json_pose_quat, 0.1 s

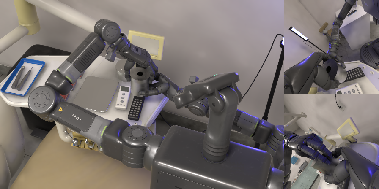R 381 346 92, -50 87 0, 87 50 0, 59, tips 15 10 125, 23 84 125, 6 84 125, -10 43 56, -22 42 51. L 379 350 127, -2 0 -100, -34 94 1, 59, tips 15 -10 125, 24 -84 126, 6 -84 126, -10 -40 59, -21 -40 53. Camera -662 -95 1208, 64 27 -72, 37 -93 -1
{"right": {"position": [0.381, 0.346, 0.092], "rotation": [0.613, -0.353, -0.612, -0.354], "gripper": 0.059, "thumb": [0.015, 0.010, 0.125], "index": [0.023, 0.084, 0.125], "middle": [0.006, 0.084, 0.125], "ring": [-0.010, 0.043, 0.056], "little": [-0.022, 0.042, 0.051]}, "left": {"position": [0.379, 0.350, 0.127], "rotation": [0.008, 0.173, -0.985, -0.003], "gripper": 0.059, "thumb": [0.015, -0.010, 0.125], "index": [0.024, -0.084, 0.126], "middle": [0.006, -0.084, 0.126], "ring": [-0.010, -0.040, 0.059], "little": [-0.021, -0.040, 0.053]}}

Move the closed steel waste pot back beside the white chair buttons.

{"right": {"rotation": [0.613, -0.354, -0.611, -0.355], "gripper": 0.045, "thumb": [0.016, 0.010, 0.125], "index": [0.023, 0.083, 0.125], "middle": [0.006, 0.083, 0.125], "ring": [-0.010, 0.044, 0.055], "little": [-0.021, 0.042, 0.051]}, "left": {"position": [0.379, 0.350, 0.128], "gripper": 0.044, "thumb": [0.016, -0.021, 0.124], "index": [0.023, -0.079, 0.125], "middle": [0.006, -0.077, 0.124], "ring": [-0.010, -0.041, 0.057], "little": [-0.021, -0.041, 0.051]}}
